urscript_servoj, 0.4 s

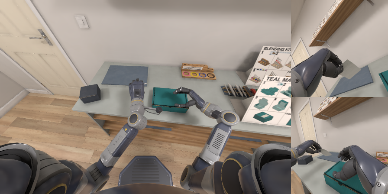R joints 22 3 14 111 80 -83 -21, 436 -173 172, 24 83 -50, 86 6 51, 52, tips 15 13 125, 21 80 125, 4 80 125, -12 81 122, -27 83 110. L joints -23 4 -19 109 -73 -48 63, 522 32 196, 85 5 -53, -53 -3 -85, 0, tips 15 -40 123, 21 -52 125, 4 -50 125, -12 -48 121, -28 -49 110. Torso joints 552. Base. Head 0 52. Camera 109 -1 606, 61 0 -79, 0 -100 0
servoj([0.3770, 0.0460, 0.2388, 1.9359, 1.4021, -1.4556, -0.3679]) # right
rq_move(118) # right
set_thumb([0.015, 0.013, 0.125]) # right
set_index([0.021, 0.080, 0.125]) # right
set_middle([0.004, 0.080, 0.125]) # right
set_ring([-0.012, 0.081, 0.122]) # right
set_little([-0.027, 0.083, 0.110]) # right
servoj([-0.3951, 0.0777, -0.3316, 1.9090, -1.2728, -0.8295, 1.0924]) # left
rq_move(255) # left
set_thumb([0.015, -0.040, 0.123]) # left
set_index([0.021, -0.052, 0.125]) # left
set_middle([0.004, -0.050, 0.125]) # left
set_ring([-0.012, -0.048, 0.121]) # left
set_little([-0.028, -0.049, 0.110]) # left
set_torso([0.552])
set_base([0.000, 0.000, 0.0000])
set_head([0.0015, 0.9061])

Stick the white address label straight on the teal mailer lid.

servoj([0.3756, 0.0434, 0.2374, 1.9401, 1.4009, -1.4531, -0.3667]) # right
rq_move(117) # right
servoj([-0.3937, 0.0742, -0.3304, 1.9127, -1.2723, -0.8266, 1.0925]) # left
set_thumb([0.014, -0.051, 0.120]) # left
set_index([0.020, -0.046, 0.122]) # left
set_middle([0.005, -0.046, 0.123]) # left
set_base([0.016, -0.095, -0.0915])
